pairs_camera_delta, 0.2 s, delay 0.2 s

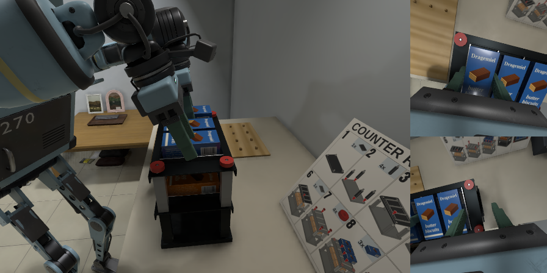R -29 9 382, 36 80 48, 11 48 -87, 58. L -39 -63 579, 22 84 49, 10 48 -87, 55. Base. Camera 1307, -2 -88 -48

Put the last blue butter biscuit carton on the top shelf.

R: position x=+0 y=+0 z=+0 | L: position x=+0 y=+8 z=+5 rotation rx=-0.1 ry=+0.0 rz=+0.0 grip=-2
